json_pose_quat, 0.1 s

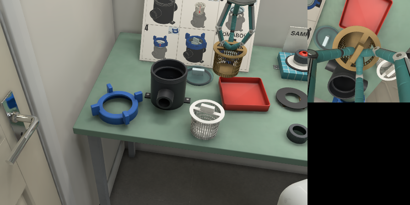R 644 -172 1008, 1 0 -100, -87 50 0, 5, tips 0 -15 198, 5 4 197, -4 4 197. Camera -50 334 1518, 70 -26 -67, -34 -94 1
{"arm": {"position": [0.644, -0.172, 1.008], "rotation": [0.004, -0.500, 0.866, -0.001], "gripper": 0.005, "thumb": [0.000, -0.015, 0.198], "index": [0.005, 0.004, 0.197], "middle": [-0.004, 0.004, 0.197]}}

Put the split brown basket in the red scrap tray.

{"arm": {"position": [0.628, -0.224, 0.976], "rotation": [0.001, -0.500, 0.866, 0.000], "gripper": 0.018, "thumb": [0.000, 0.010, 0.189], "index": [-0.009, -0.014, 0.188], "middle": [0.009, -0.017, 0.188]}}
